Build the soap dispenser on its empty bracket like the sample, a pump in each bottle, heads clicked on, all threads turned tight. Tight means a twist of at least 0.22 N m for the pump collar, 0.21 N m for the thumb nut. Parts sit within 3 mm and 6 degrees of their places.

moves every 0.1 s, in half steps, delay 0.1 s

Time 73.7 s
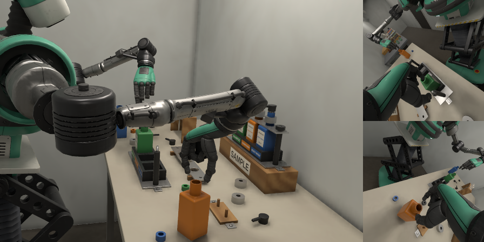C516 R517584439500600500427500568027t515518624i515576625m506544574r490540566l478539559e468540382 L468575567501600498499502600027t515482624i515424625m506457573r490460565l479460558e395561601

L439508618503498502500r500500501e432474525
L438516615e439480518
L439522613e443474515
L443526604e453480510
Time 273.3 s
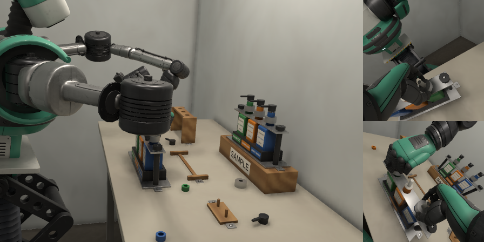C516 R486588514491599509568499573019t516524624i516571626m506545563r490543556l478542551e489539407 L476588550496599511595500531019t515476624i515430625m507455562r490458556l478458551e428528580

Rt499512497i501486497 Lt501487497i502513497r500499500
Rt499506499i500494499 Lt501494499i501506499
R502500497t500499500i500501500 Lt500501500i500499500r500501500
Lt500501500r500501500
Rt500498500i500502500 Lt500502500i500499500
R501500498498484499500t499498500i500502500 L500500500500486500500t500502500i500498500
R500500500498462499500t499496500i500503500 L500500500500468500500t500504500i500496500
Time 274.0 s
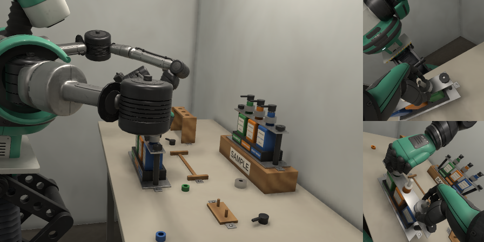C516 R486588514491599509568499573022t517522625i515573626m506545563r490543556l478542551e489539407 L476588550496599512595500531022t515478624i515428625m507455562r490458556l478458550e428527579

R500500500497438501500t499494500i500505500m500499505r500498504l501498502 L500500500500444500500t500505500i500495500m500501505r500500503l501502502
R502500501499420502500t499495500i500503500m500499506r500499504l501497503 L499500502500426500500m500502507r500501503l500502505e470502535
R501498503500412500500m500500506r500498507l501498506 L501500503500418500500m500502508r500501507l500501504
R500498504500408500500m500500506r500500504l500499505 L501500503498416499500m499500506l500501506
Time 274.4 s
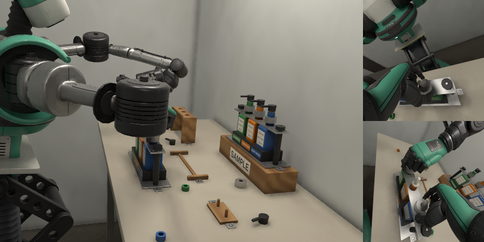C516 R486588514488599503525501597029t516516625i515578626m506544568r490541559l479539554e488539405 L476588550491599509572500569028t514483624i515423625m507457568r490459559l478460554e422528586

R500500504500406500500m500500505r500500502 L499500502498414499500m499499505e442496553
R500500504500400500500m500499504r500500502l500500502 L501500503500408500500r500500502l501501504
R496500502499394502500r500500502 L501500503500400500500m500500502r500500502e419490555
R496498502499388502500l501500502 L498498503499398497500
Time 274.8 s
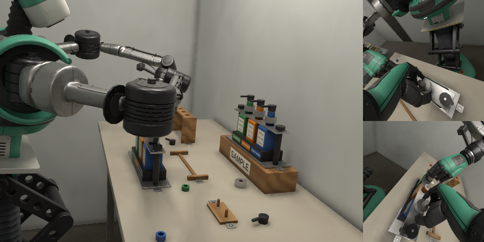C516 R486588514489599495465501594030t515516625i515578626m506544573r490541563l478539558e491542412 L477588551488599503524500597029t514484624i515422625m506456573r490459564l479461558e413528595

R496498502500388500500r500500502 L496498502499398497500e408474543
R496500502500388500500 L497498501501396498500r500500501
R497500501498392499500t500503500i500497500r500499501e510496604 L497498501501398498500e424456518
R498500499498414499500t500508500i500494500 L498498499498408499500
